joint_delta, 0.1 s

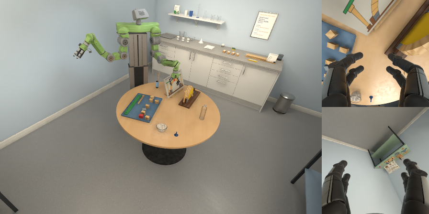R joints 70 7 71 74 129 137 67, 267 -716 560, 24 -66 -71, 94 -3 35, 126, tips 18 -74 147, 18 74 147, -18 74 147, -18 -74 147. L joints 18 -3 73 37 51 -135 -68, 524 338 268, 1 1 -100, 19 98 1, 57, tips 18 36 146, 18 -37 147, -18 -37 147, -18 36 146. Torso joints 819. Base. Camera 2266 -353 1332, -76 24 -61, 26 97 6

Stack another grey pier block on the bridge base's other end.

R495493508503492505497500t500500500i500500500m500500500r500500500 L505506494498500503494501t500500500i500499500m500500500r500500500 B497473482
